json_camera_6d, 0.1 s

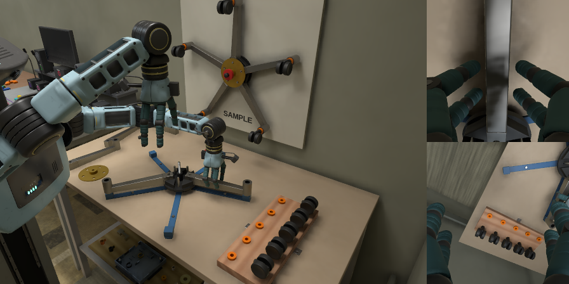R -132 -31 746, 1 89 46, 15 -46 88, 112, tips 19 -66 131, 19 66 131, -19 66 131, -19 -66 131. L 5 148 1133, 2 88 47, -34 45 -82, 37, tips 19 27 131, 19 -27 131, -19 -26 131, -19 27 131. Base. Camera 715, -1 -89 -46
{"right": {"position": [-0.132, -0.031, 0.746], "rotation": [-0.988, -0.063, 0.140, 0.153, -0.458, 0.875], "gripper": 0.112, "thumb": [0.019, -0.066, 0.131], "index": [0.019, 0.066, 0.131], "middle": [-0.019, 0.066, 0.131], "ring": [-0.019, -0.066, 0.131]}, "left": {"position": [0.005, 0.148, 1.133], "rotation": [0.939, 0.145, -0.312, -0.344, 0.450, -0.824], "gripper": 0.037, "thumb": [0.019, 0.027, 0.131], "index": [0.019, -0.027, 0.131], "middle": [-0.019, -0.026, 0.131], "ring": [-0.019, 0.027, 0.131]}, "base": [0.000, 0.000, 0.000]}

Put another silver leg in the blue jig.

{"right": {"position": [-0.132, -0.031, 0.746], "rotation": [-0.988, -0.062, 0.140, 0.153, -0.460, 0.875], "gripper": 0.112, "thumb": [0.019, -0.066, 0.131], "index": [0.019, 0.066, 0.131], "middle": [-0.019, 0.066, 0.131], "ring": [-0.019, -0.066, 0.131]}, "left": {"position": [-0.004, 0.122, 1.133], "rotation": [0.946, 0.136, -0.294, -0.323, 0.452, -0.831], "gripper": 0.038, "thumb": [0.019, 0.027, 0.131], "index": [0.019, -0.028, 0.131], "middle": [-0.019, -0.027, 0.131], "ring": [-0.019, 0.027, 0.131]}, "base": [0.000, 0.000, 0.000]}
